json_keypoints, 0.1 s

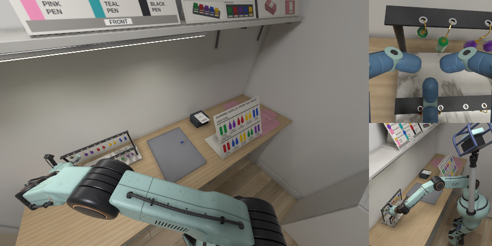R 617 490 138, 81 -9 -58, -31 -90 -30, 23, tips 0 -19 132, 17 10 132, -17 10 132. Base. Camera 42 167 739, 61 -38 -70, -53 -85 0
{"arm": {"points": [520.0, 500.4, 207.3, 624.1, 508.8, 144.4, 610.7, 470.3, 131.7], "thumb": [0.0, -19.4, 132.1], "index": [16.8, 9.8, 132.4], "middle": [-16.8, 9.5, 132.1]}, "base": [0.0, 0.0, 0.000]}

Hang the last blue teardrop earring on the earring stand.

{"arm": {"points": [504.3, 477.2, 218.9, 604.7, 483.1, 150.0, 590.3, 444.3, 139.0], "thumb": [0.0, -19.4, 132.2], "index": [16.7, 9.6, 132.3], "middle": [-17.1, 9.6, 132.1]}, "base": [0.1, 0.0, 0.000]}
